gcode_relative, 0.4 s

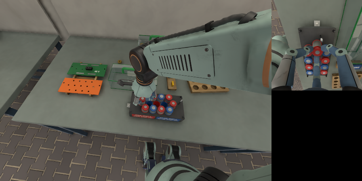R 274 214 957, 0 -1 -100, 87 -49 0, 26, tips 0 -19 145, 19 11 146, -19 10 146. Base. Camera 45 218 1417, 50 6 -86, 12 -99 0

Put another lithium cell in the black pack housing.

G91 G1 X0.5 Y-0.4 Z-9.7 A0.0 B0.0 C0.0 S11.0
M100 (thumb) 0.0 -1.5 0.8
